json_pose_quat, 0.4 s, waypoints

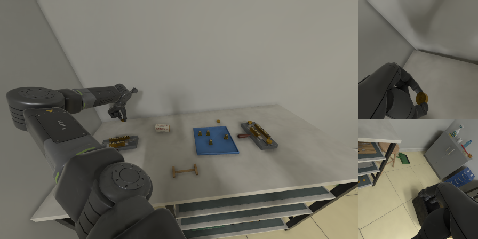R 319 -387 242, 0 0 -100, 100 0 0, 96, tips 15 -12 123, 21 106 124, 4 106 125, -13 107 122, -28 104 102. L 117 805 95, 0 0 -100, 47 -88 0, 9, tips 16 -29 124, 16 -62 125, 7 -44 66, -10 -41 58, -21 -40 53. Base. Head 56 32. Camera 82 75 501, 43 70 -57, 82 -57 -7
{"right": {"position": [0.319, -0.387, 0.242], "rotation": [0.000, 0.706, 0.708, 0.000], "gripper": 0.096, "thumb": [0.015, -0.012, 0.123], "index": [0.021, 0.106, 0.124], "middle": [0.004, 0.106, 0.125], "ring": [-0.013, 0.107, 0.122], "little": [-0.028, 0.104, 0.102]}, "left": {"position": [0.117, 0.805, 0.095], "rotation": [0.002, -0.970, -0.244, -0.001], "gripper": 0.009, "thumb": [0.016, -0.029, 0.124], "index": [0.016, -0.062, 0.125], "middle": [0.007, -0.044, 0.066], "ring": [-0.010, -0.041, 0.058], "little": [-0.021, -0.040, 0.053]}, "base": [0.000, 0.000, 0.000], "head": [0.969, 0.561]}

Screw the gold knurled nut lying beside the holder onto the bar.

{"right": {"position": [0.318, -0.388, 0.241], "rotation": [-0.001, 0.707, 0.708, 0.000]}, "left": {"position": [0.117, 0.805, 0.107], "rotation": [0.001, -0.970, -0.244, 0.003], "gripper": 0.000, "thumb": [0.017, -0.046, 0.119], "index": [0.018, -0.045, 0.119], "middle": [0.007, -0.045, 0.063], "ring": [-0.010, -0.043, 0.056], "little": [-0.022, -0.042, 0.050]}}
